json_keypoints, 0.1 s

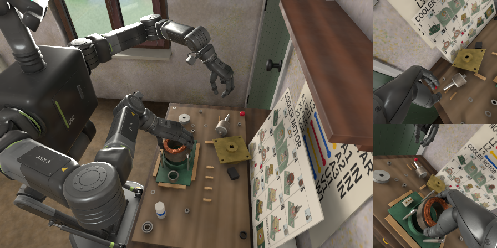R 399 6 102, 8 1 -100, 96 26 8, 87, tips 15 4 125, 21 105 124, 4 106 126, -13 102 122, -28 105 102. L 546 238 164, 0 0 -100, -96 28 0, 16, tips 15 -31 124, 24 -62 125, 6 -62 125, -10 -40 66, -21 -39 60. Base. Camera 546 -530 744, -13 70 -70, 99 15 -3
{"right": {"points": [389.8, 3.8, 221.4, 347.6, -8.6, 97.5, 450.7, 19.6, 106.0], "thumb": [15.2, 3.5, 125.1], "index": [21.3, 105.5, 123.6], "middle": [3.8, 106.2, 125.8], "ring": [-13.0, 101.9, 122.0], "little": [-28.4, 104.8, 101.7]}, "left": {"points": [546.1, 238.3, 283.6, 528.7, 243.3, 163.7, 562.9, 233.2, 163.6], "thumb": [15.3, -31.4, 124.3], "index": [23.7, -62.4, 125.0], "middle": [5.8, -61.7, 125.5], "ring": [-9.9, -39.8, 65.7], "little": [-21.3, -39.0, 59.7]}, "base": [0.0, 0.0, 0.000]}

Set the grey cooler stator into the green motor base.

{"right": {"points": [388.9, 4.3, 219.3, 354.8, -6.2, 95.8, 443.1, 18.1, 103.6], "thumb": [17.4, 55.8, 112.9], "index": [19.8, 85.9, 127.5], "middle": [4.8, 87.0, 126.3], "ring": [-11.2, 93.6, 123.1], "little": [-28.3, 104.8, 101.7]}, "left": {"points": [545.6, 238.9, 283.6, 528.2, 243.7, 163.7, 562.5, 233.7, 163.6], "thumb": [15.4, -31.9, 124.3], "index": [23.6, -62.0, 125.2], "middle": [5.8, -61.9, 125.5], "ring": [-9.9, -39.9, 65.9], "little": [-20.6, -39.0, 59.1]}, "base": [0.3, 0.0, 0.000]}
